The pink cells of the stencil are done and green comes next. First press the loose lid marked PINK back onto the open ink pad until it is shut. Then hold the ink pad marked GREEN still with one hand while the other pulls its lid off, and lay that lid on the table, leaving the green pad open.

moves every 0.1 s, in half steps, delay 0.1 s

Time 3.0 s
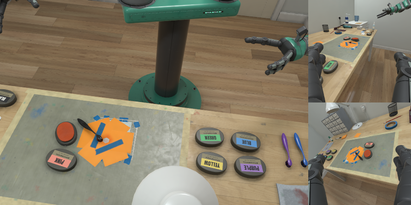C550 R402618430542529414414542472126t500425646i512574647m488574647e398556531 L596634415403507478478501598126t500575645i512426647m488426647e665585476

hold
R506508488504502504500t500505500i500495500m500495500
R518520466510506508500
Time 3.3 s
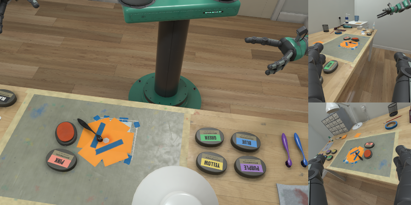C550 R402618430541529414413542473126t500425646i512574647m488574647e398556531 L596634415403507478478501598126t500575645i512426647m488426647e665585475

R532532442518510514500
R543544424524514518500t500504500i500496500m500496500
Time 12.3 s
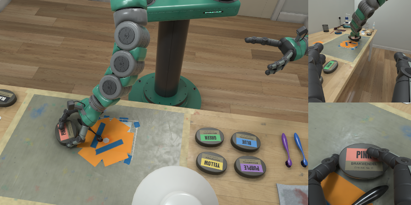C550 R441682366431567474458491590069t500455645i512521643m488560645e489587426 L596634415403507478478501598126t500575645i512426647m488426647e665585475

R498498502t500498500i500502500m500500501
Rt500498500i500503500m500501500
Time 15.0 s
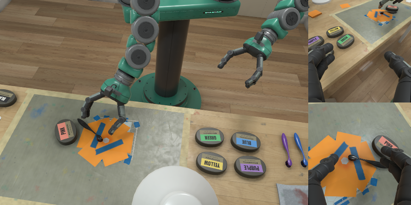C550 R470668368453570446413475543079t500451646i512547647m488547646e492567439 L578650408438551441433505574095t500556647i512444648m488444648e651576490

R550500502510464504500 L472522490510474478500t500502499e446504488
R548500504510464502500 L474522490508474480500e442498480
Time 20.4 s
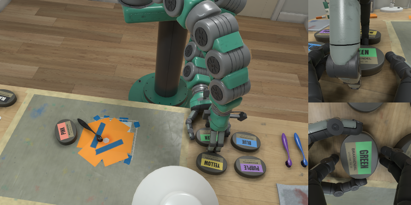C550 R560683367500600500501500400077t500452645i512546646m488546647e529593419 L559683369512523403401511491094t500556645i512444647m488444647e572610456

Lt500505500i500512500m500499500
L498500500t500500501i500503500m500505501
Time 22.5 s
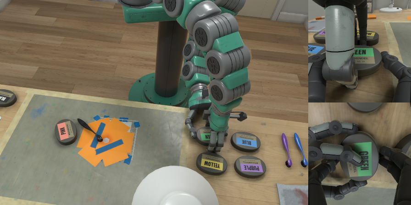C550 R560683367500600500501500400069t500456646i512543646m488542646e529593419 L558682369512523403401511491067t500547645i512484642m488442646e571609456

Rt500499500i500495500m500500501
Rt500507499i500496500m500495500
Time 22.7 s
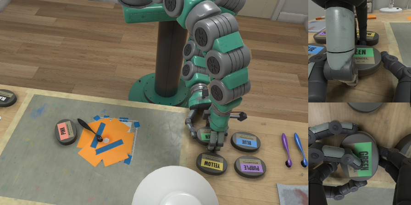C550 R560683367500600500501500400064t500458646i512539646m488539646e529593419 L558681369512523403401511491064t500546645i512487641m488442646e571609456

Rt500522496i500485498m500484498
Rt500535490i500475495m500474494
Rt500537488i500472493m500471493
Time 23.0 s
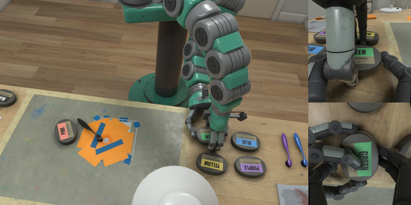C550 R560683367500600500501500400063t500459645i512539647m488539647e529593419 L558681369512523403401511491064t500546645i512488641m488442646e571609456

Rt500537488i500470493m500469493 L500496500
L500494502
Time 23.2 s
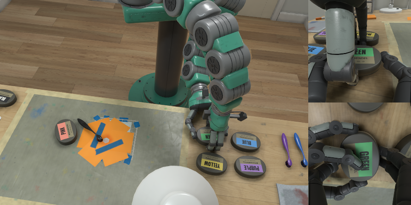C550 R560683367500600500501500400061t500460645i512539646m488539646e529593419 L558681368512523403401511491064t500546645i512488641m488442646e571609456

L500492502
L500490500
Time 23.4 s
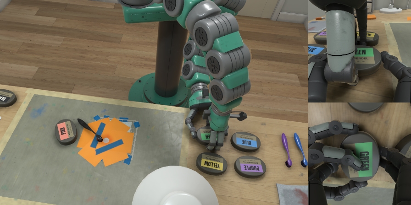C550 R560683367500600500501500400061t500460645i512538646m488539646e529593419 L558681369512523403401511491064t500546645i512488641m488442646e571609456

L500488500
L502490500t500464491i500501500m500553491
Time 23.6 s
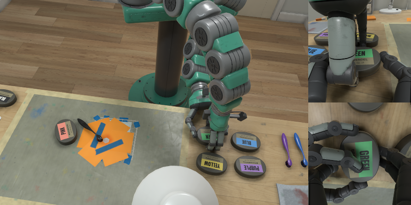C550 R560683367500600500501500400061t500460645i512538646m488539646e529593419 L557679368511522403401511491048t500539645i512488641m488459646e571608456

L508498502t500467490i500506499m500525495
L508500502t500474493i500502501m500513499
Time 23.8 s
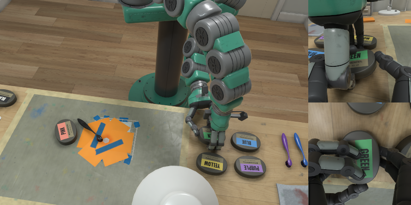C550 R560683367500600500501500400061t500461645i512538646m488538646e530593419 L557678368511522403401512491038t500535645i512488641m488472644e571607457

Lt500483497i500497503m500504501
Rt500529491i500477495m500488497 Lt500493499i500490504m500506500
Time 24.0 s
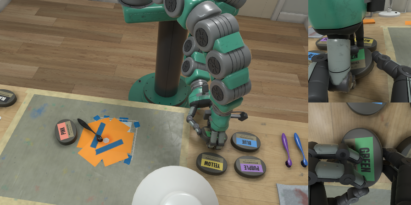C550 R560684367501600500501500400047t500465644i512533645m488525644e530593419 L557676368512521403401512491032t500530644i512490641m488472645e571606457

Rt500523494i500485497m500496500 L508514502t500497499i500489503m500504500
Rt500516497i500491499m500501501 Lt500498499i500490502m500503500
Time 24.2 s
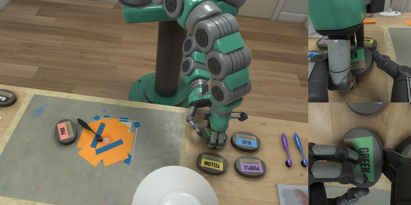C550 R560684367500600500501500400045t500465644i512530645m488525644e530593419 L557676369512521403401512490036t500531645i512484644m488472645e571606457

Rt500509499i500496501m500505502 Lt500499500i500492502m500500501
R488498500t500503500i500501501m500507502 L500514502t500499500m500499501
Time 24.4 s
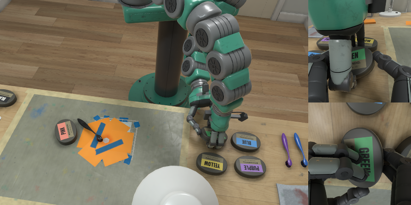C550 R560684367500600500501500400047t500465645i512531645m488527645e530594418 L557676368512521403401512490041t500533645i512478645m488473645e572606457

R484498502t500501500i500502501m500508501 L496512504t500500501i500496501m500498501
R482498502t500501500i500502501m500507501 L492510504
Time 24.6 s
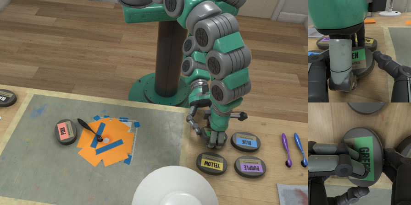C550 R560683367500600500501500400050t500464645i512533646m488530646e530593419 L557676369512521403401512490042t500534645i512475646m488473645e571606457

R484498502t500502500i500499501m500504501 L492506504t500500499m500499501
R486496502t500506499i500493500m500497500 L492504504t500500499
